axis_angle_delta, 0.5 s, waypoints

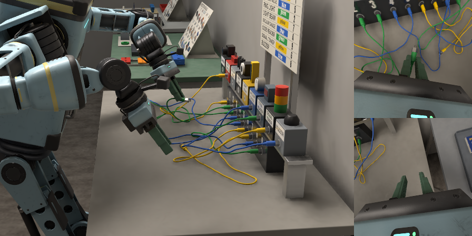R 344 -519 192, 56 0 -83, 1 -100 1, 33. L 428 69 127, 48 -29 -83, -50 -86 1, 13. Base. Camera 276 -1615 649, 8 94 -33, 100 -8 0

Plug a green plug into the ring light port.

right position: 0.0 0.0 0.0
left position: 12.5 3.2 2.4; rotation: 0.02 0.08 1.00 30.4; gripper: 0.0
base: 0.0 0.0 0.0
